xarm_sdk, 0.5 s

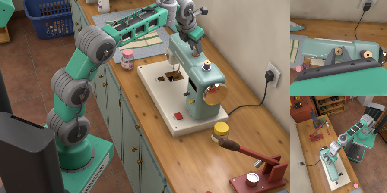R 620 -267 307, 39 -18 -90, -43 -90 0, 26. Camera -733 -633 1302, 68 29 -68, 42 -91 2
arm.set_servo_cartesian([620.2, -267.2, 307.2, -179.8, -25.4, -25.8])
arm.set_gripper_position(198)

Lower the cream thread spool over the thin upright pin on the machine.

arm.set_servo_cartesian([620.3, -267.3, 306.9, -179.8, -25.3, -25.8])
arm.set_gripper_position(353)
